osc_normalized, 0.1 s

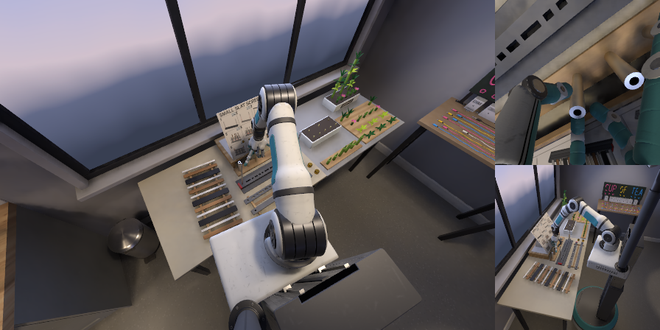R 619 -180 94, 0 0 -100, 98 18 0, 31, tips 0 -23 146, 111 -36 131, 14 19 147, -13 19 147, -113 -37 129. Base. Camera 9 157 1015, 50 -22 -83, -41 -91 0

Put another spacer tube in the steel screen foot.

[-0.001, 0.000, -0.002, 0.000, 0.000, 0.000, 0.63, 0.000, 0.000, 0.000, 0.000, 0.000, 0.000, -0.009, -0.014, 0.003, 0.007, -0.010, 0.000, 0.000, 0.000, 0.000, 0.000, 0.000, 0.000]
